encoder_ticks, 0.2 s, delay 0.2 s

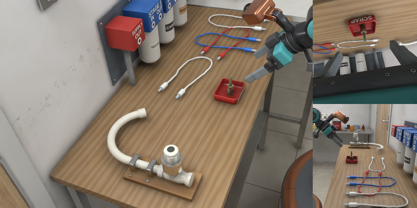R joints -15 -37 138 -1 35 2, 427 97 125, 68 17 -72, -24 97 1, 110. Camera 104 885 755, 50 -55 -67, -80 -59 -11
1875,1624,3616,2037,2449,2068,110

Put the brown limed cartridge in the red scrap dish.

1872,1599,3602,2030,2493,2072,110
